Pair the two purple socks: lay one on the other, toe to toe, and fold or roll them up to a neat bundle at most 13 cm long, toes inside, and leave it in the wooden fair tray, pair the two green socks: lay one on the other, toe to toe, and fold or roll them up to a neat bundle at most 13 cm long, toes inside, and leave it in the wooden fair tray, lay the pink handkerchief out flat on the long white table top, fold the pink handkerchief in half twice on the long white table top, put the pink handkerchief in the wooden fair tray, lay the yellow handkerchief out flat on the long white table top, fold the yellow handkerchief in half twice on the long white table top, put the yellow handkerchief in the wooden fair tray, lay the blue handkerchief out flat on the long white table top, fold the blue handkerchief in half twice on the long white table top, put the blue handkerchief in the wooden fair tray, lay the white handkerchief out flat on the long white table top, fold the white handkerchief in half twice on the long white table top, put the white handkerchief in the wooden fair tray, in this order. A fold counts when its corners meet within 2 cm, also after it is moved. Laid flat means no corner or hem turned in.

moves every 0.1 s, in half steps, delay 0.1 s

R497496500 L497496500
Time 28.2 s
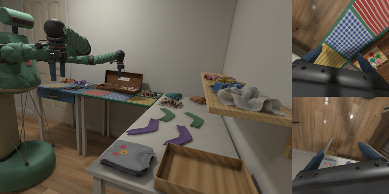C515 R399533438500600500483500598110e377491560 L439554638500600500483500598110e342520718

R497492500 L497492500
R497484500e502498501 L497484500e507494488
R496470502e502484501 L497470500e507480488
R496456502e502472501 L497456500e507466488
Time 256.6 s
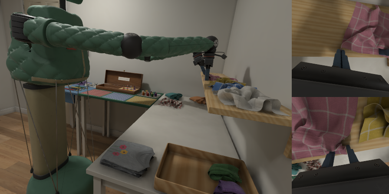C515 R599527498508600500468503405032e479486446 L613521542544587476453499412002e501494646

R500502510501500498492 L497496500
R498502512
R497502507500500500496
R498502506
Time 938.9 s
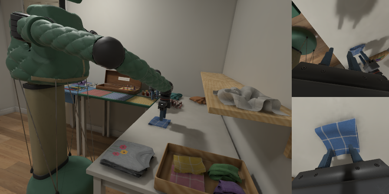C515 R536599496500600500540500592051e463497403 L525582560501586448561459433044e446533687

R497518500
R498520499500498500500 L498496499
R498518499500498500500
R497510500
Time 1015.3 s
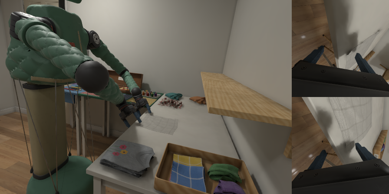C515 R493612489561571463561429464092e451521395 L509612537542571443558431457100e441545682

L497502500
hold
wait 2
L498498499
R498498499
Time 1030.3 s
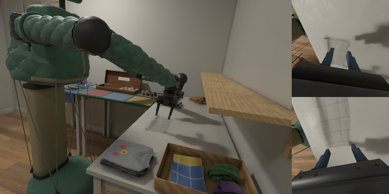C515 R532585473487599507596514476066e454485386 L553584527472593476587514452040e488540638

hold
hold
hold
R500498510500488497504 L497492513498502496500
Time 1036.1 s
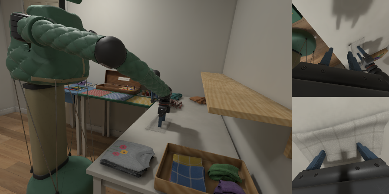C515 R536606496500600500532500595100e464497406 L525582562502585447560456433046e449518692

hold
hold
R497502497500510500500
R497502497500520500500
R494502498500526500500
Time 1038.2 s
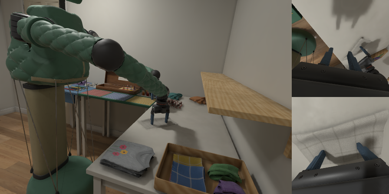C515 R531606496500600500593500538100e462499403 L525582562502585447560456433046e449519692

R486502502500530500500
R485502503500530500500
R485502503500528500500
R485502503500528500500
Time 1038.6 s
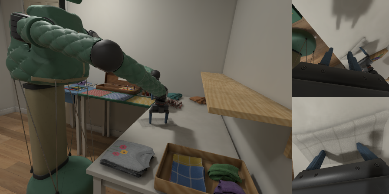C515 R529606497500600500598500519100e462500402 L525582562502585447560456433046e449519692

R486502502500528500500
R486502502500528500500
R485502503500524500500
R483502505500522500500
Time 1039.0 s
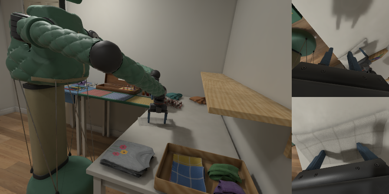C515 R527606498500600500600500502100e461501401 L525582562502585447560456433046e449519692

R483502505500522500500
R483502505500524500500
R483502505500524500500
R483502505500522500500
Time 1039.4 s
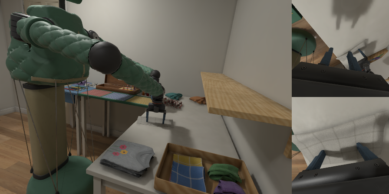C515 R524606499500600500599500484100e461502400 L525582562502585447560456433046e449519692

R483502505500520500500
R483502505500516500500
R483502505500512500500
R483502505500508500500
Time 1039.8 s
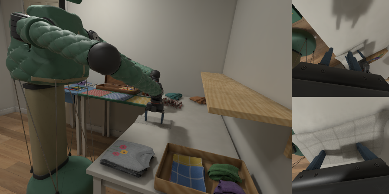C515 R522606500500600500596500473100e460503400 L525582562502585447560456433046e449519692

R483502505500506500500
R483502505500506500500
R485502503500506500500
R489502501
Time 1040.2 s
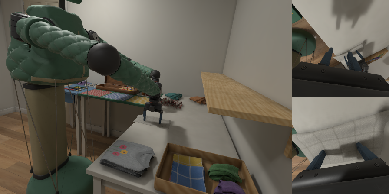C515 R519606501500600500595500469100e460503400 L525582562502585447560456433046e449519692

R494502501500502500500
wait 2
R496502499
R492502501
R489502501
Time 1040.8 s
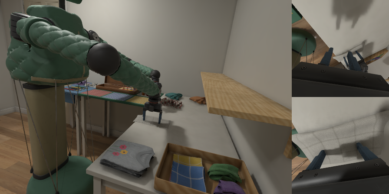C515 R519606501500600500595500468100e460503399 L525582562502585447560456433046e449519692

hold
R493502499
hold
hold
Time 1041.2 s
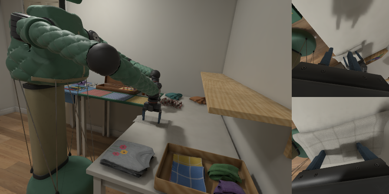C515 R518606502500600500595500468100e460503399 L525582562502585447560456433046e449519692

hold
R496496499
R496488499
R497482500
R497478500500500497490 L496496499498500499500
R493474499497502487500 L491498495495500496500
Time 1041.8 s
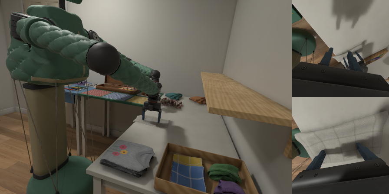C515 R517604502500600500595500468100e460502399 L525582562502585447560456433046e449518692

R484470500493504477482 L485500490491500492500
R469466503490504471500 L473502483488500490500
R457464506491504470490 L461506479488502490500
R447464506491504470500 L455510474489502491500
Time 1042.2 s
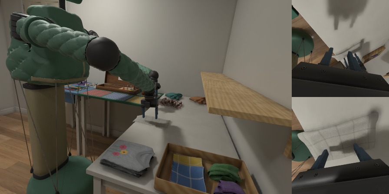C515 R513598502516599495593483466071e459496396 L521583560506581441557449436046e445517695

R441466506491504470490 L450512470489500491500
R442476505493504471500 L451512468489500491500
R444482506491504470494e507502513 L450514463490500490503
R448492501490502471500e509506518 L453514457490500490500
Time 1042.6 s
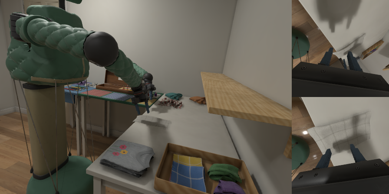C515 R503593504535593489586463465060e459495395 L512585555510576436553441439046e443518696

R448500501491502472495e508516519 L451514450489500491500
R447510499493502474500e506526518 L451516443489500491500
R448514497491500472495 L451516437491500492500
R456518498491500472500 L450520434491500492500
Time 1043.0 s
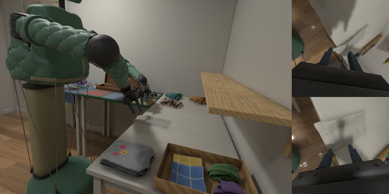C515 R493593504553583483576445467049e460497398 L503589545515570430549434444049e440525694

R466520498491500472500 L452522435491500492500
R474526500494500479500 L457532439492500491500
R483530499496500486500 L463536447493500492500
R491520498 L476524466495500496500
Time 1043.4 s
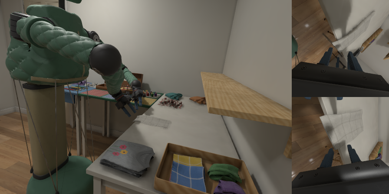C515 R485598504568570479564429470044e461506404 L493596530519564425545427449049e435545686

L490508487
hold
L497498500
R497498500500500500503 L497500500500500500503
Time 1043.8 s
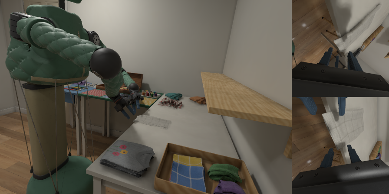C515 R485601504569569478563428471044e461507404 L491598528520562424544426450049e434547685

R499510502 L498516499
R500522503500500500506 L498532496501498498505e500514490
R503524503 L498534496e500516487
R506518499 L501526493
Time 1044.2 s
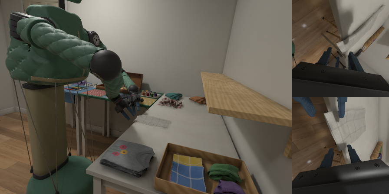C515 R485604504569569478563428471046e461510405 L491603527521563425544425450054e433549684

R511514496 L509518489
R519510492 L515510484
R528508487 L525506479
R535506485 L531504474
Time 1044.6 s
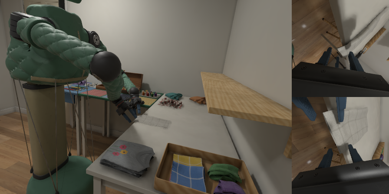C515 R489607503569569478563428471050e461510405 L495607524521563425544425450054e434553680

R531502487 L529502477
R523498490500500500493e504486501 L520500485500500500491
R510492498e505490504 L508492493
R500486500500500500486e503492503 L500486500501500498482
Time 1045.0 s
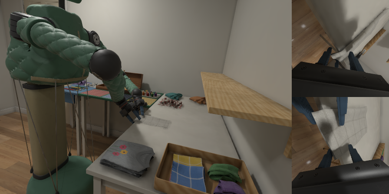C515 R495608501569569478563428471050e461508404 L500608521521562425544425450054e437556676

R494482501 L496484505
R494478501498500499493 L496478505500500500490
R493480502 L495482503500500500490
R493484502500500500493 L496480502500500500494e510488503
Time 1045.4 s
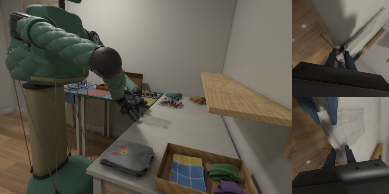C515 R494605501569569477563428472029e461506404 L499605522520563425544426450027e437555677

R493488502 L495486503e507490503
R490492502501500498489 L495488503498500499490e505492504
R487498503 L491498505e499496504
R486504504500500500494 L489504507501500498489e499496504
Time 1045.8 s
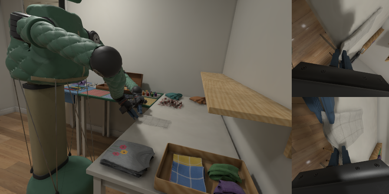C515 R493603502569569478563428471011e461505404 L498603523520563425544426450011e437553679

R489506504500500500489 L489506507
R490506502 L491506505
L495504503
R496500499
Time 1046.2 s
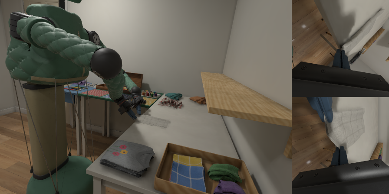C515 R491604503569569478563428471002e461507405 L497605524521563425544425450002e436552680

hold
hold
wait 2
R500490497502500504500 L500488497503498503500
R503482497504500508500 L503480497505498507500
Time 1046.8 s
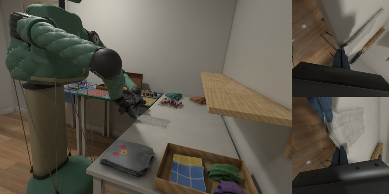C515 R491605503569569478563428471002e461507404 L497605524521563425544426450002e436552680

R507476495504500508500 L505474497505498507500
R508476493504500508500 L508472496505498507500
R511476493504500508500 L512472494508496506500
R513474493505500509500 L515470494508496509500
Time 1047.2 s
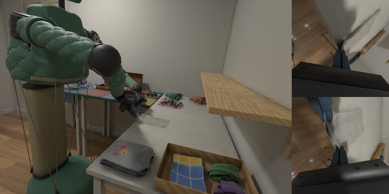C515 R493600502564574480567433469002e460503400 L499600524518567428549430448002e440552678

R516472493507500513500 L518470494510496513500
R519470492508500519500 L521468494513494516500
R524468489511500522500 L526466490515494520500
R528466487511500522500e490460471 L530466488516494521500e558500460
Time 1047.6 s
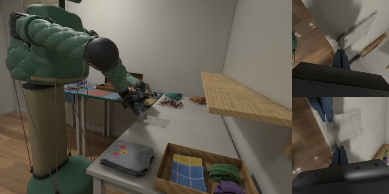C515 R497595501556581484574442466002e458496395 L503594522514574434557439445002e447552673

R531468487512500523500e490460474 L534466489516494521500
R532470490512500523500 L532470490516492521500
R530476488511500524500 L532476490515492523500
R528480487511500524500 L532478490515492523500
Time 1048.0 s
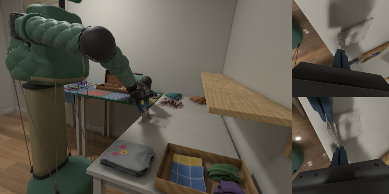C515 R503590499544589491582456462002e457490391 L510589520506581442567454442002e455552667

R531482487513500526500 L533480488516492525500
R530484488513500526500 L533482488516490525500
R531486487513500526500 L534484489516490525500
R530490488512500523500 L532488490512492523500
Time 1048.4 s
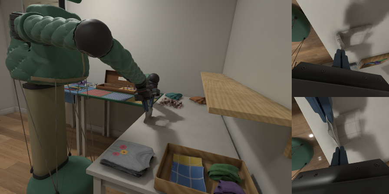C515 R510586497527596499588475459002e455487387 L517585518494587451577473443002e465552657

R518492491507500513500 L518492494509496515500
L504496498
R496498499
hold
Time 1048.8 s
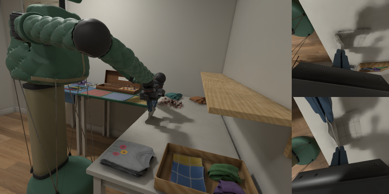C515 R514585495516599505590487458002e454486386 L521584516485588456582486444002e471552651

R500498497502500501500 L500498500502498501500
R513502493504500508500 L515502494504496508500
R526504487507500516500e505514509 L530504488506494518500
R531508487509500520500e509518515 L537508486510494523500
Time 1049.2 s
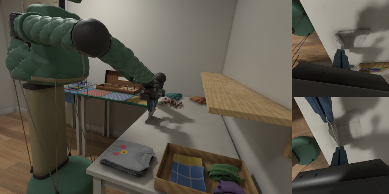C515 R516586495512599507591491458002e454488386 L523584516483588456583489446002e473553647

R533510488511500522500 L536510488510494523500
R530512488509500520500 L532512490510494523500
R527512489509500520500 L529512490508492522500
R524514489509500520500 L528514491508492522500
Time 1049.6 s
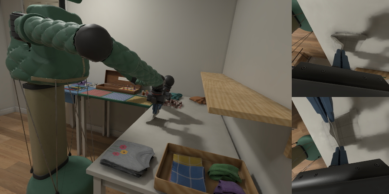C515 R523588493499599513591507458002e454491388 L530587513470587460586506449002e477554640

R524514489511500519500 L526516490508494522500
R524518489511500519500 L527518489509492520500
R524522489509500518500 L526524490509490518500
R523526490507500516500 L525526492507490516500
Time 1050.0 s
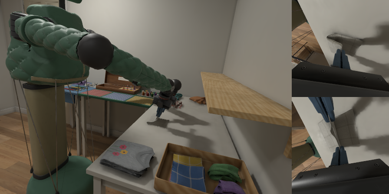C515 R529592491484597521589523460002e455498391 L537591511458583463586523454002e482555631

R520528491509500515500 L522528492507490516500
R519530492510500516500 L521532494509490518500
R518534491509500515500 L518532494507492516500
R511522493505500509500 L511520496505494509500
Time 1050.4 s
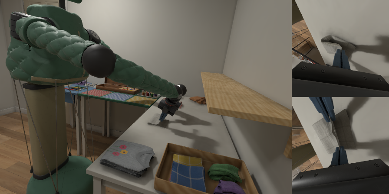C515 R534599489472592528584538462002e457508397 L542599509449579464585538463002e485557622

L503504497
hold
hold
hold
